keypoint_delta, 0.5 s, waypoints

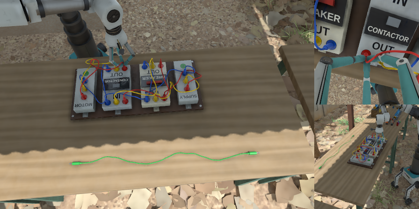R -169 790 597, 0 100 0, -99 0 16, 1, tips 0 -10 198, 5 3 197, -4 2 197. Base. Camera 876, -2 90 44, 100 2 0

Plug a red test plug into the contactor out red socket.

R487418465523499475481500521t500490502i516509503m487508502
